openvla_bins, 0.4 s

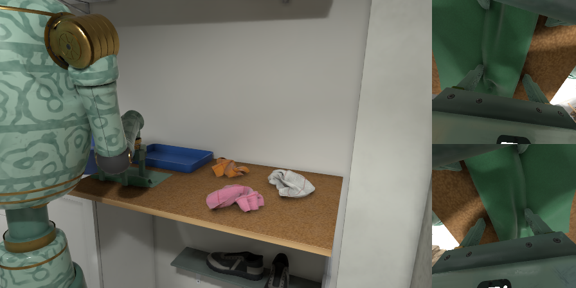R -307 127 1177, -2 97 25, 43 -22 87, 85. L -404 114 1221, -1 97 25, -44 22 -87, 85. Base. Camera 440, 1 -97 -25

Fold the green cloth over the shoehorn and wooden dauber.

128 129 129 129 128 128 198 128 130 129 128 128 128 197 128 128 128
